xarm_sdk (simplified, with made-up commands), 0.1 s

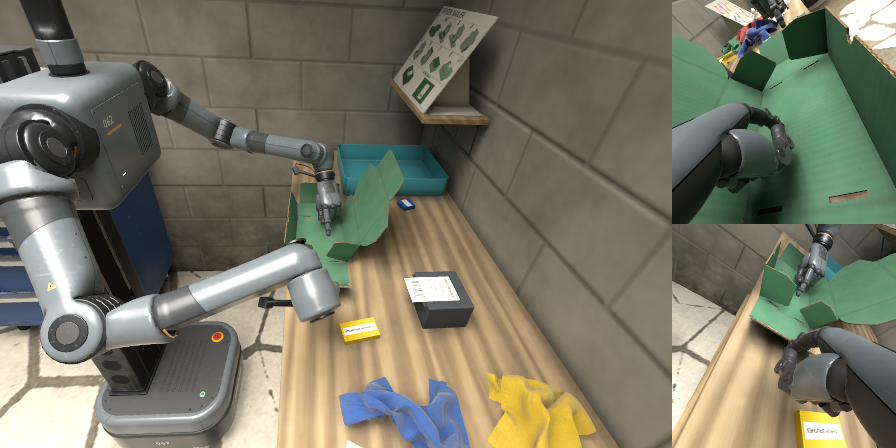R 546 -266 53, 1 3 -100, 22 98 3, 0, tips 35 78 94, 30 110 121, 6 40 65, -13 38 59. L 580 152 8, 0 -6 -100, -30 95 -6, 0, tips 36 -77 94, 30 -110 121, 6 -40 65, -13 -38 59. Base. Camera 532 -743 662, 8 80 -59, 100 -6 5
right.set_servo_cartesian([546.1, -266.2, 53.1, 178.2, -0.1, 167.6])
right.set_gripper_position(0)
right.move_thumb(35.3, 77.6, 94.1)
right.move_index(29.5, 109.8, 120.7)
right.move_middle(5.6, 40.4, 64.5)
right.move_ring(-13.0, 37.8, 59.1)
left.set_servo_cartesian([580.2, 152.1, 7.7, -176.7, -0.8, -162.4])
left.set_gripper_position(0)
left.move_thumb(35.6, -77.3, 94.0)
left.move_index(29.5, -110.1, 120.7)
left.move_middle(5.6, -40.2, 64.7)
left.move_ring(-13.0, -37.6, 59.2)
base.move(0.0, 0.0, 0.0)

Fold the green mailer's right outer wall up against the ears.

right.set_servo_cartesian([549.0, -254.5, 26.8, 175.3, -0.1, 167.5])
right.move_index(29.6, 110.3, 121.1)
right.move_middle(5.6, 40.4, 64.9)
right.move_ring(-12.8, 37.9, 59.0)
left.set_servo_cartesian([578.0, 155.0, -4.4, -179.6, -0.9, -162.7])
left.move_thumb(35.6, -77.2, 94.0)
left.move_index(28.5, -96.1, 124.6)
left.move_middle(5.6, -40.2, 64.8)
left.move_ring(-12.8, -37.6, 59.1)
